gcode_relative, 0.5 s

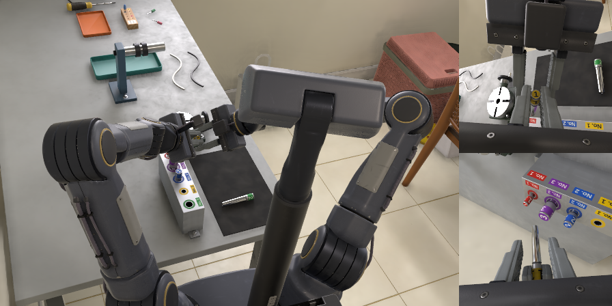R 492 -22 207, 34 70 -63, -82 -10 -56, 32. L 474 -13 232, 48 -65 -59, -82 -11 -56, 11. Camera -427 268 1120, 66 -27 -70, -30 -95 9

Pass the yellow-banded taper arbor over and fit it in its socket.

T1 G91 G1 X-23.4 Y-50.4 Z10.8 A6.3 B26.1 C-16.1 S32.2
T2 G91 G1 X-16.0 Y13.8 Z-4.2 A-5.6 B10.7 C5.3 S0.0
